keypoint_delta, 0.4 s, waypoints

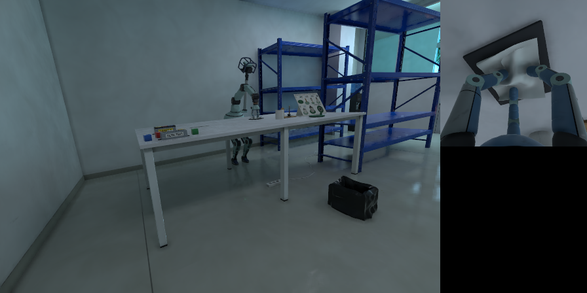R 434 173 2302, 0 100 1, 100 0 -7, 38, tips 0 -20 147, 29 17 147, -25 14 146. Base. Camera 947, -2 22 98, 100 7 0

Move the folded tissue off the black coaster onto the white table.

R500505500528500498472500502t500511495i485491495m514492495 B500500500
